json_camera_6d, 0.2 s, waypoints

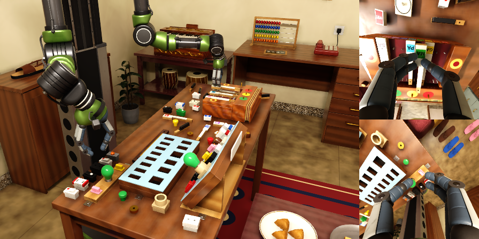R -246 84 920, 0 89 45, -87 22 -44, 24, tips 0 -21 145, 12 20 147, -12 20 147. L 204 -193 1662, 0 89 45, 40 -41 82, 6, tips 0 12 145, 12 -11 146, -12 -11 147. Base. Camera 1511, 0 -89 -45
{"right": {"position": [-0.246, 0.084, 0.920], "rotation": [0.488, 0.397, -0.778, -0.873, 0.220, -0.435], "gripper": 0.024, "thumb": [0.000, -0.021, 0.145], "index": [0.012, 0.020, 0.147], "middle": [-0.012, 0.020, 0.147]}, "left": {"position": [0.204, -0.193, 1.662], "rotation": [-0.916, -0.179, 0.358, 0.401, -0.414, 0.817], "gripper": 0.006, "thumb": [0.000, 0.012, 0.145], "index": [0.012, -0.011, 0.146], "middle": [-0.012, -0.011, 0.147]}, "base": [0.000, 0.000, 0.000]}

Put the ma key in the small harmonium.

{"right": {"position": [-0.245, 0.084, 0.920], "rotation": [0.494, 0.392, -0.776, -0.870, 0.222, -0.441], "gripper": 0.024, "thumb": [0.000, -0.021, 0.145], "index": [0.012, 0.020, 0.147], "middle": [-0.012, 0.020, 0.147]}, "left": {"position": [0.203, -0.191, 1.663], "rotation": [-0.917, -0.178, 0.358, 0.400, -0.414, 0.818], "gripper": 0.000, "thumb": [0.000, 0.006, 0.143], "index": [0.012, -0.008, 0.145], "middle": [-0.012, -0.005, 0.144]}, "base": [0.000, 0.000, 0.000]}
